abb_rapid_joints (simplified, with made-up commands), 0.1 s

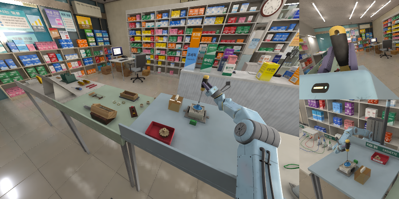R joints 3 58 14 52 -30 -96 -94, 791 181 283, 27 76 59, 94 -34 1, 36. Torso joints 579. Base. Camera 19 226 552, 75 39 -53, 46 -89 0
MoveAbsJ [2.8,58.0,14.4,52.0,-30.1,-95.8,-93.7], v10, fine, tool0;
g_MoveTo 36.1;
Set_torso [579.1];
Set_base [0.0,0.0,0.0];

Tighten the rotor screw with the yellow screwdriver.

MoveAbsJ [3.2,59.9,15.3,49.0,-31.9,-98.1,-89.4], v150, fine, tool0;
g_MoveTo 0.2;
Set_base [-0.1,0.0,0.0];
